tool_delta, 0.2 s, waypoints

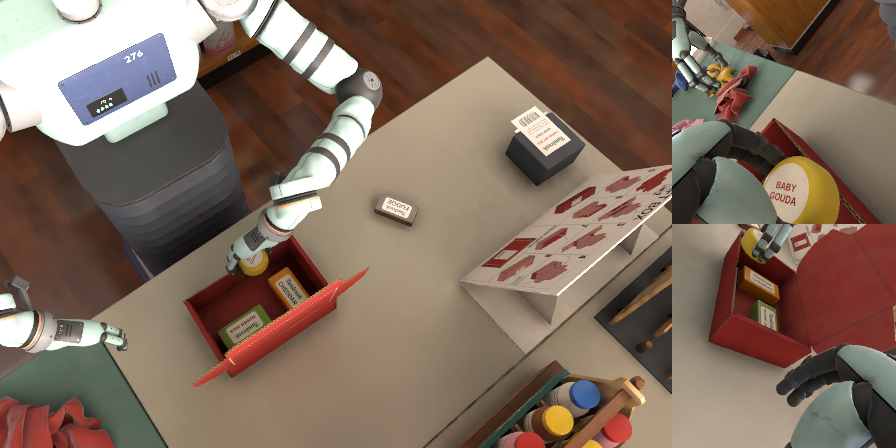R -400 982 253, 0 100 0, 100 0 2, 54, tips 13 6 104, 18 73 105, 3 73 105. L -149 1005 420, 0 100 1, 86 -1 51, 51, tips 13 -8 105, 18 -72 105, 4 -72 105. Base. Camera 1123, 1 90 44, 100 -1 0

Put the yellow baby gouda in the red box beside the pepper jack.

R500500500500500500501t500501501i500501500m500500500 L480457501501499494485t501480497i499513499m500507499 B500500500
